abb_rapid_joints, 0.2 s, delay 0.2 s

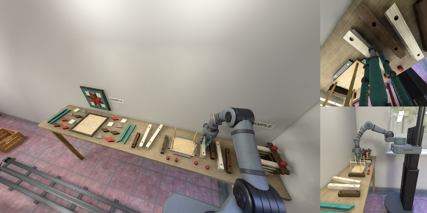R joints 38 -46 59 88 -10 39 -1, 603 -34 50, 0 0 -100, -2 -100 0, 40. Torso joints 874. Base. Camera 23 192 869, 74 21 -64, 27 -96 0
MoveAbsJ [37.7,-46.1,58.8,87.6,-10.0,38.8,-0.6], vmax, fine, tool0;
g_MoveTo 40.4;
Set_torso [874.3];
Set_base [0.0,0.0,0.0];

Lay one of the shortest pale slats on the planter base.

MoveAbsJ [34.8,-43.9,43.9,89.5,-14.5,54.4,1.1], vmax, fine, tool0;
g_MoveTo 31.1;
